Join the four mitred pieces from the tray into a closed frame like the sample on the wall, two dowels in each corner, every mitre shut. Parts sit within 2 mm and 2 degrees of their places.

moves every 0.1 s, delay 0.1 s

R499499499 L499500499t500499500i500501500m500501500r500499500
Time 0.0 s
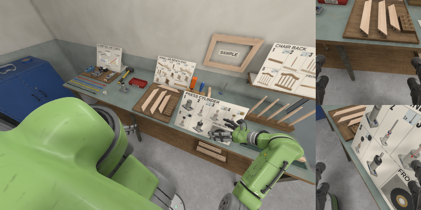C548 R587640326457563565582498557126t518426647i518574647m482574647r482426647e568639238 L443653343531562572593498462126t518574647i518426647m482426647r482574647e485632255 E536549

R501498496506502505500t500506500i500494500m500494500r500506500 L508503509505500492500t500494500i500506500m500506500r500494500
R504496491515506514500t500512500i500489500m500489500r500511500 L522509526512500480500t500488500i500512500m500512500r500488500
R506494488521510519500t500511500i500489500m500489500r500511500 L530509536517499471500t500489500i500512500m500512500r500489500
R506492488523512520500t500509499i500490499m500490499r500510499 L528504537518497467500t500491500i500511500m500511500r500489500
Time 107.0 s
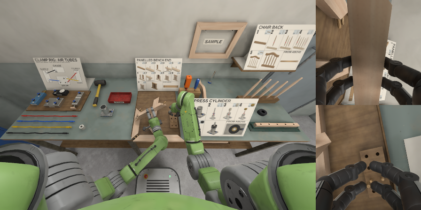C553 R527664355490596525596516476004t519490646i518510647m482511647r482489647e543633264 L484667357471511595483402506037t518525646i518473646m482472646r482525645e447645246 E500554

R485468544482519513500r500502500
R485467544482519511500
R484471541482518510500m500499499r500502499
R482488525487513507500
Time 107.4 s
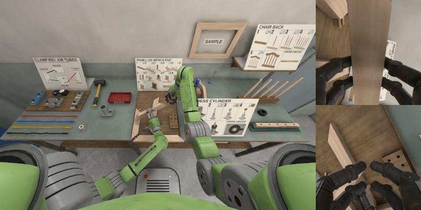C554 R521651373477597503581521446004t519490646i518510647m482511647r482489647e541616294 L484667357471511595483402506037t518525646i518473646m482472646r482525645e447645245 E500554

R481507507493507504500m500498499r500502499
R485515496498503501500
R491511494
hold
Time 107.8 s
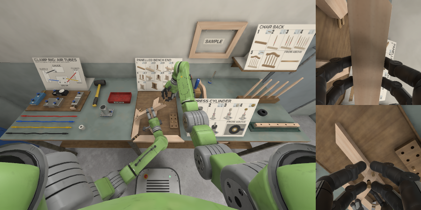C554 R514653377472596495574519436004t519490646i518510647m482511647r482490647e539610304 L484667357471510595483402506037t518525646i518473646m482472646r482525645e447645245 E500554

Rm500497499
R500500499 Lt501465483i500549471m500550472
hold
Rm500497499r500502499
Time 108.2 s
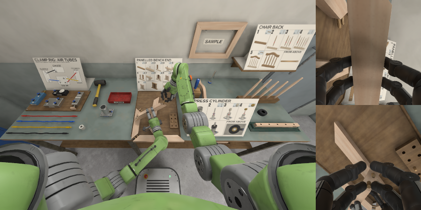C554 R513654377472596496574519436004t519490646i518510647m482511647r482490647e539611304 L484667357471510595483402506037t518525646i518472646m482472646r482525645e447645245 E500554

R497501497
R495503495
R496504495m500497499
R497503496
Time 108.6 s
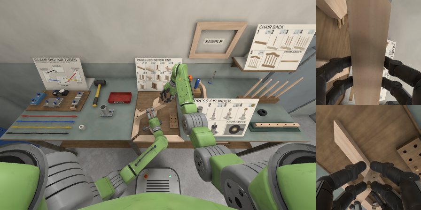C554 R512655376472596496574519436004t519490646i518510647m482511647r482490647e538611303 L484667357471510595483402506037t519525646i518472646m482473646r482525645e447645245 E500554

R498502497m500496499
R499501498
hold
hold
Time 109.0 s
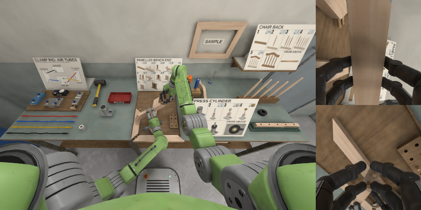C554 R511656375472596496574519436004t519490646i518510647m482510647r482489647e538612303 L484667357471510595483402506037t519525646i518472646m482473646r482525645e447645245 E500554

Rr500503499
hold
R500500499
R499501498
R499501498
R499501498
hold
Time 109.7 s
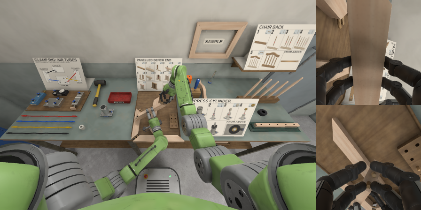C554 R511656375472596496574519436004t519490646i518510647m482510647r482489647e538613302 L484667357471511595483402506037t519525646i518472646m482472646r482525645e447645245 E500554

Rr500504499
Rm500497499
Rt500497500i500503500m500500499r500501499
R500499499t500494500i500506500m500504499r500497499
R501498499m500505499r500496499
R502495500m500505499r500495499
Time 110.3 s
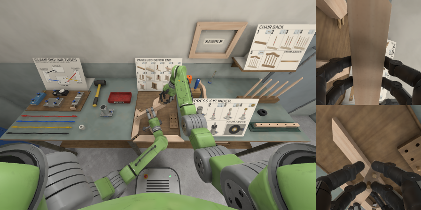C554 R511656375472596496574519436014t519485646i518515646m482513646r482488646e538613302 L484667357471510595483402506037t519525646i518472646m482473646r482525645e447645245 E500554

R505493501m500503500r500496500
R510490499m500502501r500498501
R516492493
R518505477503501495500m500500501
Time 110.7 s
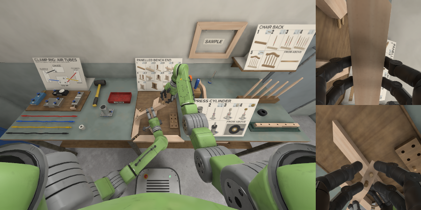C554 R515653374472596496574519436016t519484646i518516647m482516646r482484646e540612302 L484667357471510595483402506037t519525646i518472646m482473646r482525645e447645245 E500554

R518520461506503489500 L500497500500501502500
R516526455510505481500 L501490508501504514500
R513524457514507474500 L501483517503508526500
R512524459516508471500 L502480522504509532500
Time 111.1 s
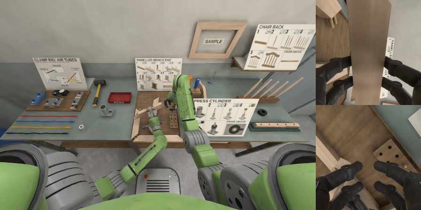C553 R522661361491599508574512433016t519484646i518516647m482516647r482484647e539622286 L484664360474506596496400505037t519525646i518472646m482473646r482525645e447645245 E500554

R512525462516507472500 L502481523504508533500
R509529472512505479500 L502480524505506534500
R506531483508503487500 L502481523505505532500
R503522492 L502488514504503521500
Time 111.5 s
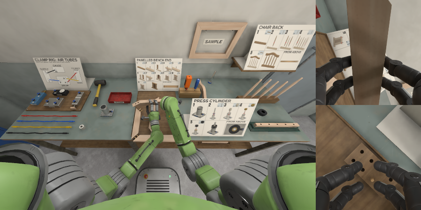C553 R527672348526593527570501428016t519484646i518516647m482516647r482484647e538634264 L486656370486489598543410496037t519525646i518472646m482473646r482525645e449645249 E500554

R501509497501500498500
L500499499
hold
hold
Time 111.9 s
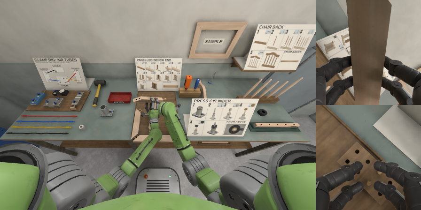C554 R528676347529591528569500428016t519484646i518516647m482516647r482484647e538636260 L486654372489485598554416493037t519525646i518472646m482473646r482525645e450645249 E500554

hold
hold
L499498499
hold
hold
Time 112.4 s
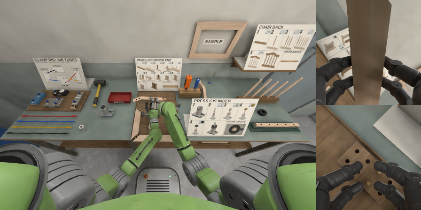C553 R528676347529592528569500428016t519484646i518516647m482516647r482484647e538636260 L486654372489485598553416493037t519525646i518472646m482473646r482525645e449645249 E500554

hold
R500506499500501500500
R500512499
R500514499
R500511499
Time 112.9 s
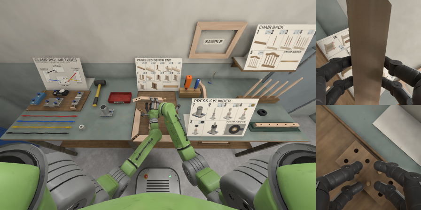C553 R528679347529592528569500427016t519484646i518516647m482516647r482484647e538637260 L486654372489485598553416493037t519525646i518472646m482473646r482525645e449645249 E500554

R500506499
hold
hold
hold
R500500500
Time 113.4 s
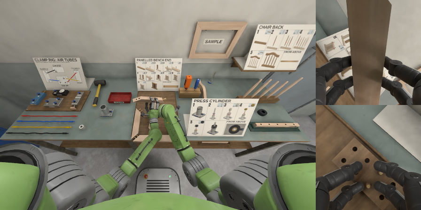C553 R528682347529592528569500427016t519484646i518516647m482516647r482484647e539637259 L486654372489485598553416493037t519525646i518472646m482473646r482525645e449645249 E500554

hold
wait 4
R500500500
hold
hold
